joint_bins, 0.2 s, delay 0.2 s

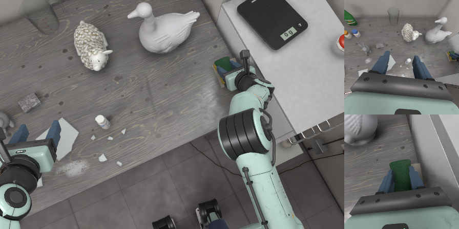R joints -18 65 -59 95 133 42 56, 531 -302 35, 70 5 -71, 6 -100 0, 41. L joints 0 -4 -6 116 8 15 143, 430 256 348, 72 -16 -68, -21 -98 0, 63. Torso joints 291. Camera 199 24 1018, 23 -9 -97, -34 -94 0

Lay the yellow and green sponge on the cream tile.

128 128 128 128 128 128 128 216 128 128 128 128 128 128 128 170 128
